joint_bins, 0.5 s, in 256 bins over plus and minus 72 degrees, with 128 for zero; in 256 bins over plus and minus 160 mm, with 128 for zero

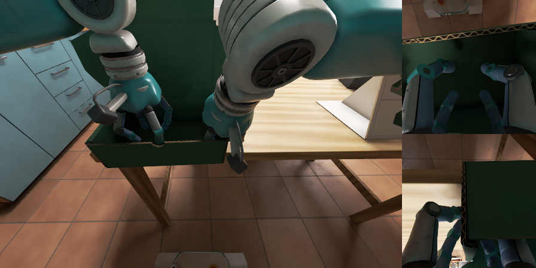R joints 63 26 -78 116 36 -92 53, 389 -39 805, 44 6 -90, 60 72 34, 12, tips 0 -14 118, 11 0 117, 0 11 119, -15 0 120. L joints 54 33 -59 110 62 -99 29, 383 113 811, 1 -1 -100, -65 76 -1, 51, tips 0 32 123, 34 0 123, 0 -33 123, -32 0 123. Torso joints 415. Base. Head 0 43. Camera 160 0 1012, 73 0 -68, 0 -100 0

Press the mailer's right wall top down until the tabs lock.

128 128 128 128 128 128 128 0 128 128 128 128 128 128 128 128 128 128 128 128 138 126 129 131 131 131 103 68 128 122 128 123 128 128 128 134 128 134 128 128 128 128 128 128 128 128
